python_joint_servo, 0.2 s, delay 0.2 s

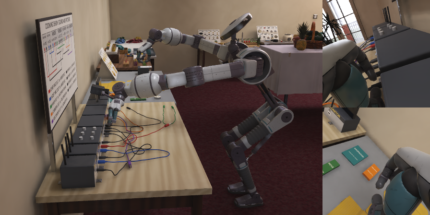R joints 144 69 -95 100 -88 65 -169, 780 -384 227, 0 -1 -100, 93 37 0, 4, tips 24 41 134, 26 76 136, 8 54 93. L joints 126 31 -109 49 44 -90 124, 1010 520 37, 24 37 -90, 10 -93 -36, 6, tips 25 -39 133, 27 -77 135, 9 -54 91. Torso joints 291. Base. Camera 878 2300 702, -8 -95 -30, -100 9 0
right.servo_j([2.513, 1.198, -1.653, 1.748, -1.544, 1.132, -2.949])
right.gripper.move(0.004)
right.move_thumb(0.024, 0.041, 0.134)
right.move_index(0.026, 0.076, 0.136)
right.move_middle(0.008, 0.054, 0.093)
left.servo_j([2.197, 0.533, -1.897, 0.862, 0.763, -1.575, 2.156])
left.gripper.move(0.006)
left.move_thumb(0.025, -0.039, 0.133)
left.move_index(0.027, -0.077, 0.135)
left.move_middle(0.009, -0.054, 0.091)
torso.move(0.291)
base.move(0.000, 0.000, 0.000)

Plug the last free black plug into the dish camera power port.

right.servo_j([2.513, 1.199, -1.654, 1.749, -1.545, 1.131, -2.949])
right.move_index(0.026, 0.077, 0.136)
right.move_middle(0.008, 0.054, 0.092)
left.servo_j([2.241, 0.562, -1.916, 0.945, 0.781, -1.620, 2.173])
left.gripper.move(0.013)
left.move_thumb(0.024, -0.035, 0.133)
left.move_index(0.026, -0.082, 0.135)
left.move_middle(0.009, -0.054, 0.092)
torso.move(0.292)
